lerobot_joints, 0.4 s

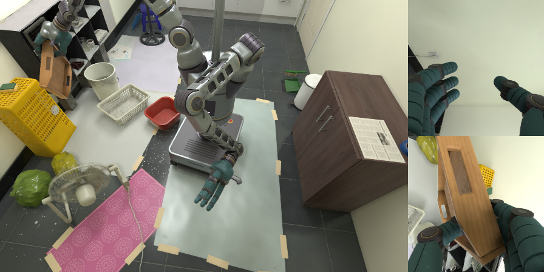R joints 74 14 -1 105 135 4 -149, 275 -1034 977, 27 -65 -71, 34 -62 70, 6, tips 0 -19 232, 37 14 235, 0 16 234, -37 16 235. L joints -21 99 -48 117 11 -112 -146, 745 206 746, 98 -21 1, 0 1 100, 84, tips 0 57 232, 37 -55 235, 0 -55 235, -37 -55 235. Torso joints 9. Camera 1103 293 1772, -57 -17 -81, -33 94 3
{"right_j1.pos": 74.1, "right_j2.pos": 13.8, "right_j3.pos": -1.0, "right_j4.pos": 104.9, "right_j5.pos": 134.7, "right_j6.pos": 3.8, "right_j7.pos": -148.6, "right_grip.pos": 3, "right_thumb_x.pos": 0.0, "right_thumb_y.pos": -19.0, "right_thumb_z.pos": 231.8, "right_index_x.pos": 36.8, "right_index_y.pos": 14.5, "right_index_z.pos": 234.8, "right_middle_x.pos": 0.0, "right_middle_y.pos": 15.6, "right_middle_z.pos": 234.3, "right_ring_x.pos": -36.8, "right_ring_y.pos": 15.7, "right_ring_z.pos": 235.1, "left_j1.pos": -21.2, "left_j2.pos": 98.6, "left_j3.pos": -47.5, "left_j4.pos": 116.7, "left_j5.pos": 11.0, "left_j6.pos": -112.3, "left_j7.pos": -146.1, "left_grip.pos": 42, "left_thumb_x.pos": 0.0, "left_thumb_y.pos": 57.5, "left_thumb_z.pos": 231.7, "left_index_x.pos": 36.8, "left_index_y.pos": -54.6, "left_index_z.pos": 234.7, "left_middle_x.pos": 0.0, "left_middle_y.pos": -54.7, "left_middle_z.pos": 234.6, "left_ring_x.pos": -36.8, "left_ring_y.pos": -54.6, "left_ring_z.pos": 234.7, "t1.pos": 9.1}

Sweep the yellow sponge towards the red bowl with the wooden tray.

{"right_j1.pos": 63.3, "right_j2.pos": 13.9, "right_j3.pos": -13.2, "right_j4.pos": 105.1, "right_j5.pos": 124.2, "right_j6.pos": -7.3, "right_j7.pos": -126.7, "right_grip.pos": 0, "right_thumb_x.pos": 0.0, "right_thumb_y.pos": 3.6, "right_thumb_z.pos": 222.0, "right_index_x.pos": 36.9, "right_index_y.pos": 2.0, "right_index_z.pos": 229.5, "right_middle_x.pos": 0.0, "right_middle_y.pos": 5.0, "right_middle_z.pos": 229.7, "right_ring_x.pos": -36.9, "right_ring_y.pos": 3.6, "right_ring_z.pos": 229.9, "left_j1.pos": -21.2, "left_j2.pos": 98.6, "left_j3.pos": -47.5, "left_j4.pos": 116.6, "left_j5.pos": 11.1, "left_j6.pos": -112.4, "left_j7.pos": -146.1, "left_grip.pos": 42, "left_thumb_x.pos": 0.0, "left_thumb_y.pos": 58.0, "left_thumb_z.pos": 231.8, "left_index_x.pos": 36.9, "left_index_y.pos": -55.3, "left_index_z.pos": 234.8, "left_middle_x.pos": 0.0, "left_middle_y.pos": -55.0, "left_middle_z.pos": 234.6, "left_ring_x.pos": -36.9, "left_ring_y.pos": -54.9, "left_ring_z.pos": 234.8, "t1.pos": 9.3}
